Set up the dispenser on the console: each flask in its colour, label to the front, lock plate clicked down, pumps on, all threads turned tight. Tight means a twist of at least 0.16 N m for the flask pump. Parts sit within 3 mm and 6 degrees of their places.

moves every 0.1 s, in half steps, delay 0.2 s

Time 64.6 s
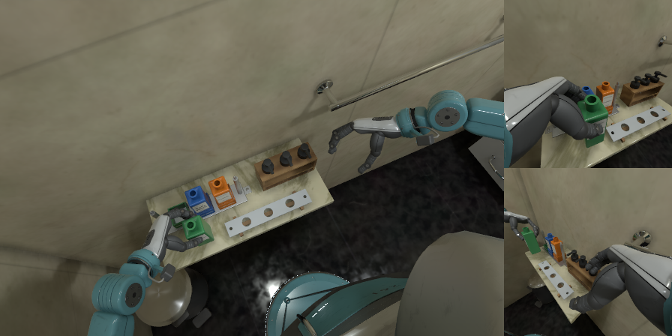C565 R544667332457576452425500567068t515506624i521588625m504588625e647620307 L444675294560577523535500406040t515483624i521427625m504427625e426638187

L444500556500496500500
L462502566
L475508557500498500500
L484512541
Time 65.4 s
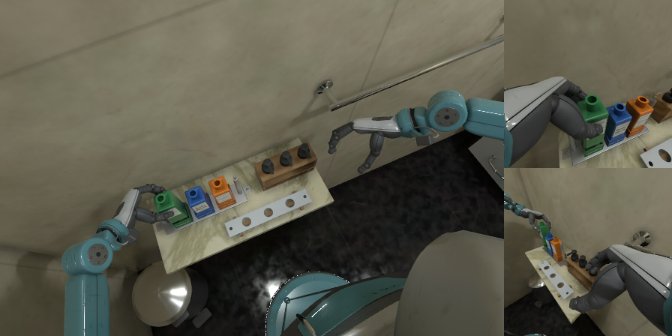C565 R544667332457576452425500567068t515506624i521588625m504588625e647620307 L431677310560576524538500407040t515483624i521427625m504427625e426643205

hold
L497506501501498503500
L497514501500498504500
L500514500
L500506500
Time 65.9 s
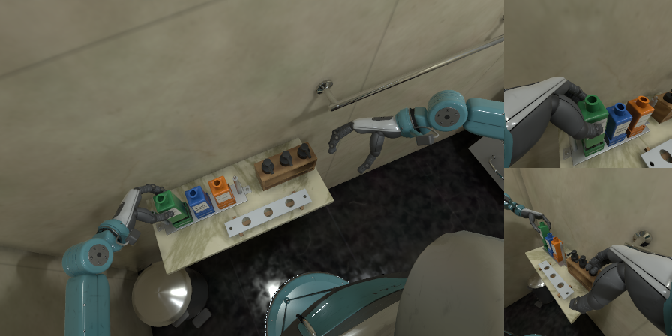C565 R544667332457576452425500567068t515506624i521588625m504588625e647620307 L431678310558577525538501408040t515483624i521427625m504427625e427643205

L500502500
hold
hold
hold
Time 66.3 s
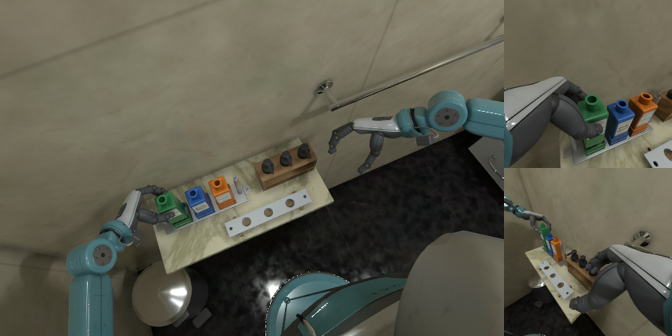C565 R544667332457576452425500567068t515506624i521588625m504588625e647620307 L431679310558578525538501408040t515483624i521427625m504427625e427644205

hold
L501500503501502498500
L501504503
L500508500
L500510500
L500512500
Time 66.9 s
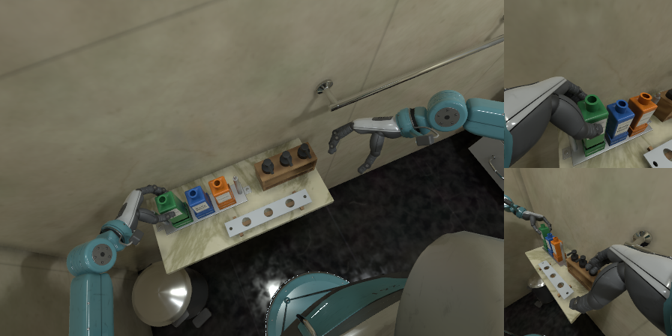C565 R544667332457576452425500567068t515506624i521588625m504588625e647620307 L431680310559577524538501407040t515483624i521427625m504427625e427644205

L500518500
L501522498
L501524498
L500526500
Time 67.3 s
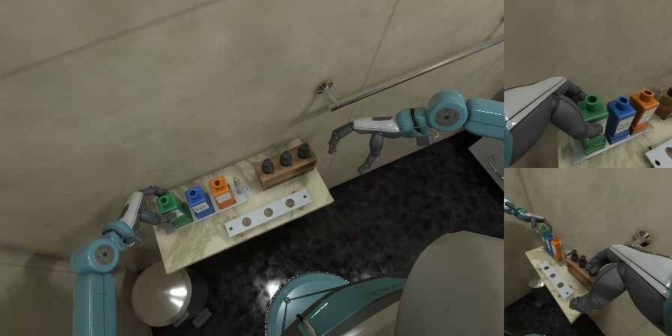C565 R544667332457576452425500567068t515506624i521588625m504588625e647620307 L431684310559577524538501407040t515483624i521427625m504427625e428646206

L500520500
L500512500
L500504500
hold
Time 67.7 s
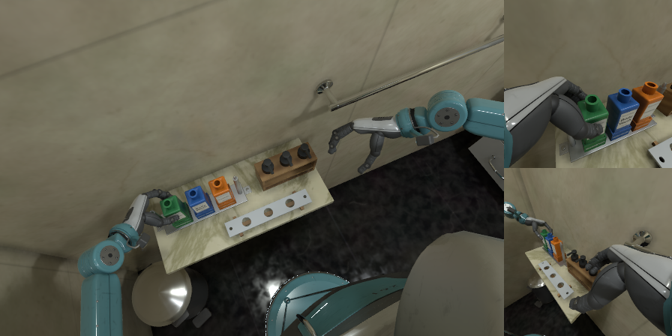C565 R544667332457576452425500567068t515506624i521588625m504588625e647620307 L431688310559577525538501407040t515483624i521427625m504427625e430647206

hold
R494506475509508491500t500505500i500495500m500495500 L500502500t500488498i500508498m501505498
R486508448515516481500 Lt499500500i500501500m500501500
R478512437522518475500t500501500i501500500m500499500 L501500498498498499500t500501500i500499500m500499500
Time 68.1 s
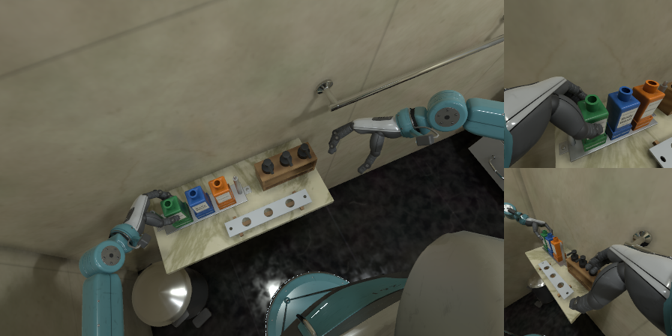C565 R544668330458579454427501568066t515507625i521587625m504587625e648620307 L431689311559577525538501407041t515483624i521427625m504427625e430647207

R468528444526522472500t500508500i500495500m500497500e466574493 Lt500501500i500498500m500498500
R460540456526528470500t500501500i500499500m500499500e437612489 L500502500t500501500i500498500m500498500
R452556474527532468500t500506500i500495500m500497500e404624490 Lt500502500i500497500m500497500
R442574487529530465500t500498500i500501500m500499500 L498498499t500506500i500492500m500492500
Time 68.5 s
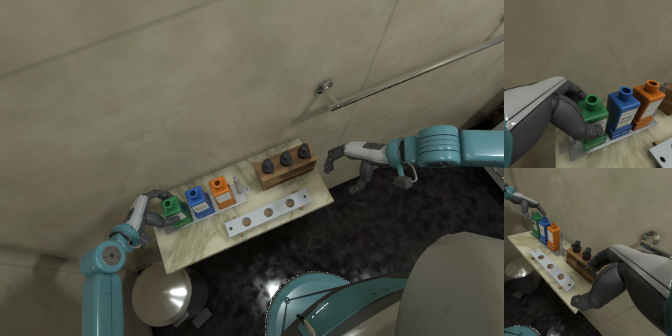C565 R538674319470592474439502579055t515513625i521582625m504583625e641633306 L431689310559577524539500408045t515485624i521425625m504424625e430647206

R438586501526526466500m500500499 L484480493500502500500t500505500i500493500m500493500
R442586513523522469500m500501500 L464456486t500503500
R453574516518518475500 L458434477501502503500
R462560516513514482500 L463424466500500504500
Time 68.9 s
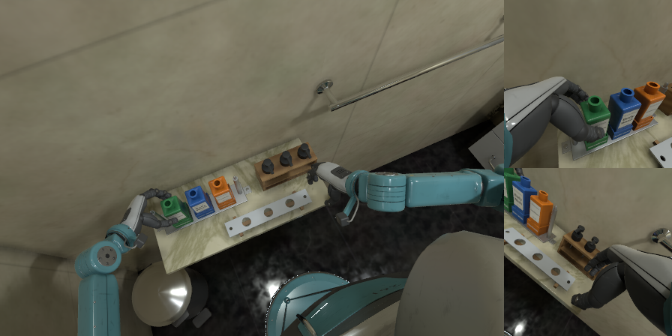C565 R525693320492600498458499591057t515511625i521583625m504583625e616654303 L427683308559577524538500407057t515490624i521417625m504417625e428645206

R477538512508508488500 L501434454495500511500
L547452444493500516500
L577464440491500520500
L588470441490500522500
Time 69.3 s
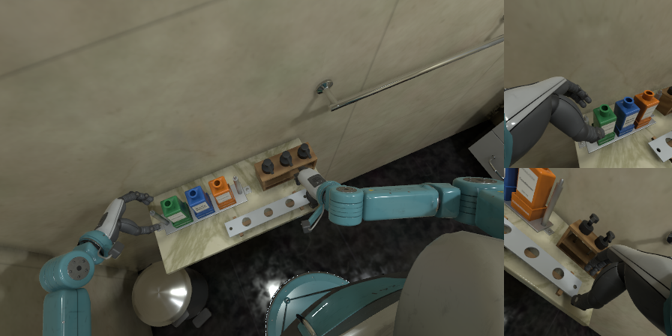C565 R522699322499600502462498593057t515511625i521583625m504583625e605658301 L427671300552582522538501407057t515490624i521417625m504417625e422635195

L593484449491500525500e503484464
L597504460488502527500
L593530482489500530500
L583554504488500532500
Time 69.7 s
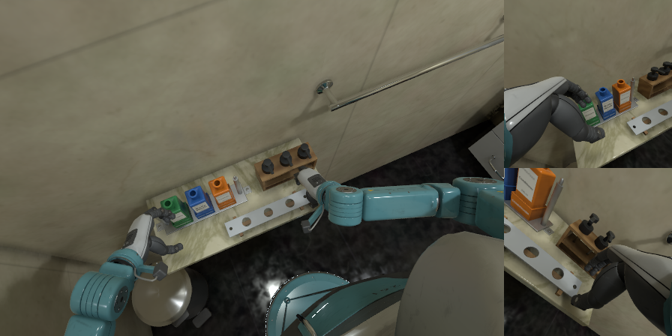C565 R522699322499600502462498593057t515511625i521583625m504583625e605658301 L446669288536592515538501407057t515490624i521417625m504417625e422632187

L570570525489500530500
L558578537490500528500
L549580542490500526500
L542578543492500523500
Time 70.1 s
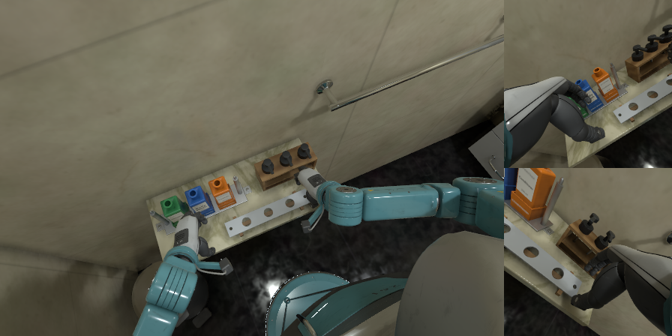C565 R522699322499600502462498593057t515511625i521583625m504583625e605658301 L462685292512599507538502408057t515490624i521417625m504417625e434650199

L534570537494500519500
L526558531495500515500
L513534519
L506512507499500502500
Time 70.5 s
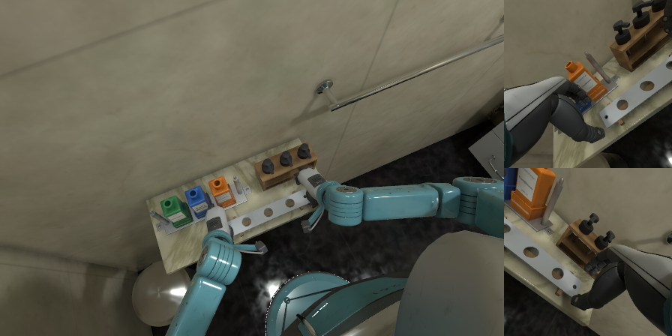C565 R522699322499600502462498593057t515511625i521583625m504583625e605658301 L468699300499600502538502408057t515490624i521417625m504417625e445659209

hold
hold
R500514500 L498514499
R500530500e503500499 L498528499
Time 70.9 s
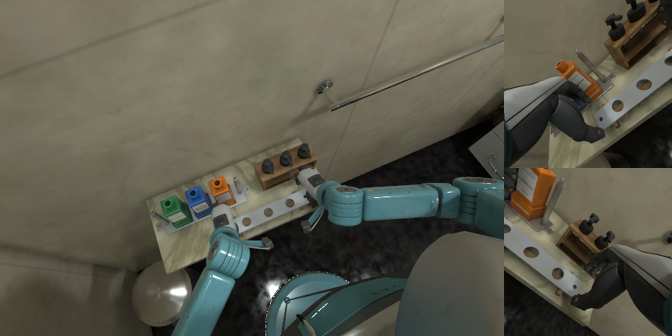C565 R522699322499600502462497593057t515511625i521583625m504583625e605658301 L469699300499600502538502408057t515490624i521417625m504417625e446660210

R500536500 L498536499
R500534500 L500534500
R501528498 L500528500
R501520498 L500520500
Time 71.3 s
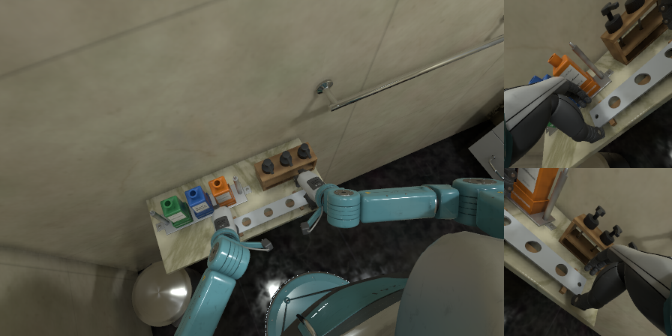C565 R522707322499600502462498593057t515511625i521583625m504583625e606659300 L468707300499600502538502408057t515490624i521417625m504417625e448661209

R500512500 L500512500
hold
hold
hold
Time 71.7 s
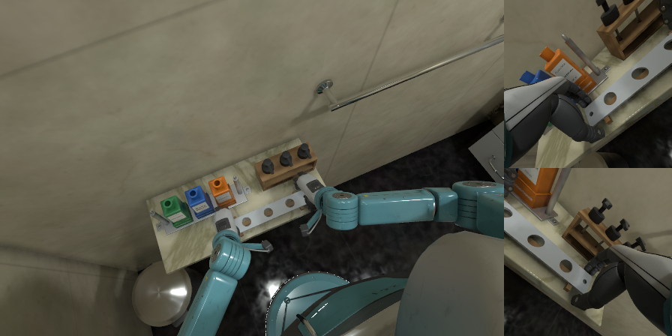C565 R522709322499600502462498593057t515511625i521583625m504583625e606659299 L468709300499600502538502408057t515490624i521417625m504417625e448661209

hold
Rt500503500i500497500m500497500 Lt501496500i500503500m500503500
Rt500508500i500492500m500492500 Lt501494500i500508500m500509500
Rt500502500i500499500m500499500 Lt500494500i500510500m500510500
Rt500506499i500497499m500498499 Lt500495500i500505500m500505500
Rt500503500i500496500m500496500 Lt500496500i500504500m500504500
Rt500504500m500495500 Lt500501500
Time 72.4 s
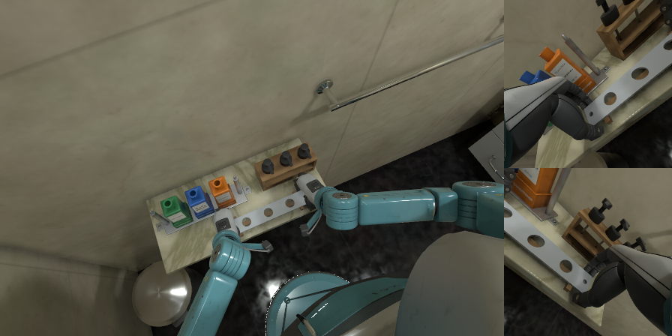C565 R522709322499600502462498593049t515516625i521579625m504580625e606659299 L468709300499600502538502408043t515484624i521426626m504426626e448661209

Rt500503500i500496500m500496500 Lt500497499i500504499m500502499
Rt500502500i500499500m500501500 Lt500491499i500506499m500503499
Rt500507499i500497500m500499500 Lt501486498i500507499m500503499
Rt501512498i500494499m500497499 Li500507499
Rt501513498i500492499m500496499 L500498500t501486498i500509498m500506499
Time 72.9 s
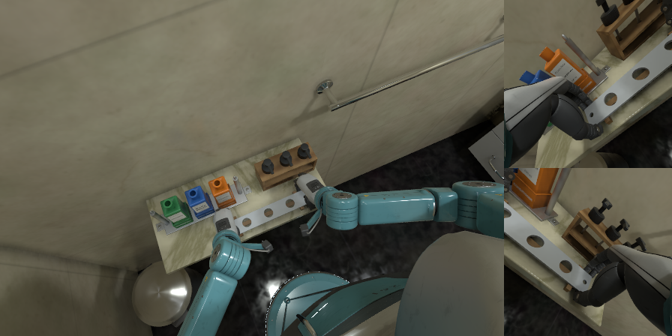C565 R522709322499600502462498593041t515520624i521575626m504576625e606659299 L468709300499600502538502408040t515482624i521428625m504427625e448661209

R500494500t501513498i500490498m500494499 L500494500i500510498
R500488500 L500488500
R500480500 L500480500
R500476500 L500476500
R500484500 L500484500
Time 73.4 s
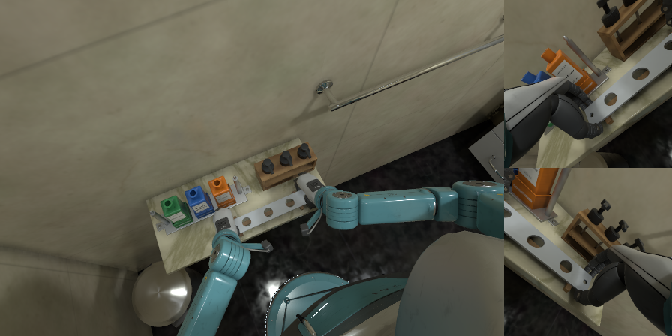C565 R522707322499600502462498593040t515520624i521574625m504575625e606659299 L468707300499600502538502408039t515482624i521428625m504428625e448661209

R500494500 L500494500
hold
Lt501487498i499508499m501505499
R500494500 L500496500
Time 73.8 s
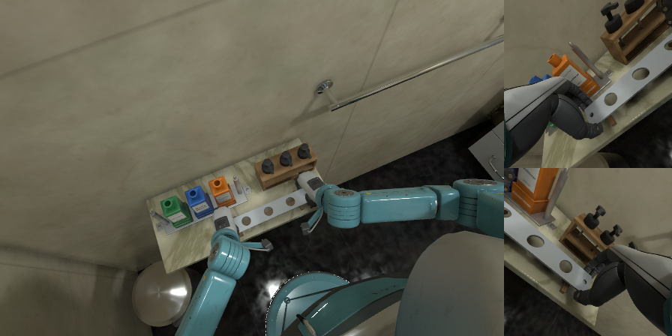C565 R522704322499600502462498593040t515520624i522574625m504575625e606658300 L468704300499600502538502408039t515482624i521428625m504428625e448661209

R500472500 L500474500e489494506
R500448500 L500446500t501489498i500507498e484490512
R498426499 L500426500t500490499m500504499e483490519
R497414501 L497414501i500506499e485488524
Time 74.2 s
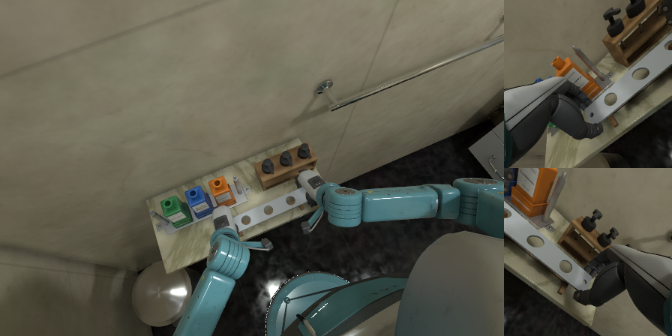C565 R522699322499600502462498593040t515520624i522574625m504575625e605658301 L468699300499600502538502408039t515483624i521428626m504428626e446660210

R490412502 L490412502t501489499e481486529
R477416503 L479416502t501486498i500507499
R456430505 L456432505t501488498
R435448508e420482523 L435448508t501489498
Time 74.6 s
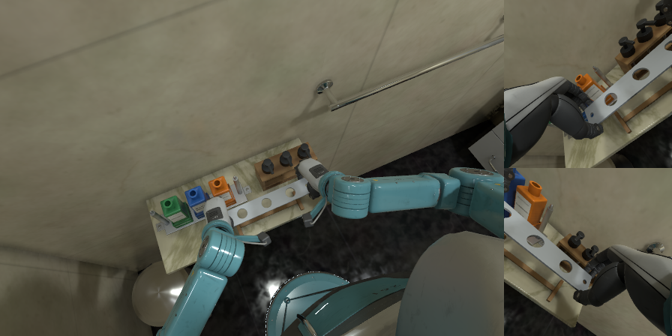C565 R520680322499600502462497593040t515520624i522574625m504575625e599655306 L466680300499600502538502408039t515483625i521428626m504428626e442657216

R419470510 L419470510t500490499i500506499
R413488509 L413486509t500491499
R411496508 L411496508
R410498510 L410500510m500503499
